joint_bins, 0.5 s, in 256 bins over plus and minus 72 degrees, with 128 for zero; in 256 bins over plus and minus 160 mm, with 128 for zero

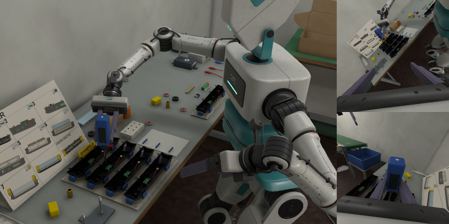R joints 93 37 -109 81 -17 31 -79, 600 -9 163, 25 87 -43, 96 -28 0, 42. L joints -21 68 62 112 119 -97 117, 350 381 288, 41 -62 -67, -91 -24 -34, 128. Torso joints 325. Base. Camera 641 1219 1009, -18 -84 -52, -98 20 3

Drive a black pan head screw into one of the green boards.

128 128 127 128 128 128 129 63 128 128 128 128 128 128 128 255 128 128 128 128
